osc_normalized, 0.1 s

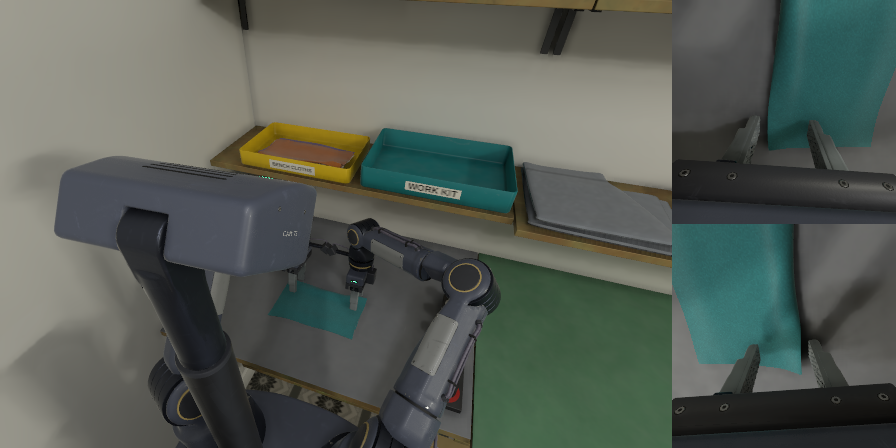R 479 -34 20, -16 0 -99, 99 -1 -16, 53. L 483 155 20, -16 0 -99, -99 0 16, 51. Base. Camera -167 -180 819, 74 24 -62, 32 -95 1

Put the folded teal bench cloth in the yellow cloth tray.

[-0.006, 0.001, -0.010, 0.002, -0.053, 0.000, 0.04, -0.005, 0.000, -0.010, -0.005, -0.052, 0.000, 0.07, 0.000, 0.000, 0.000]
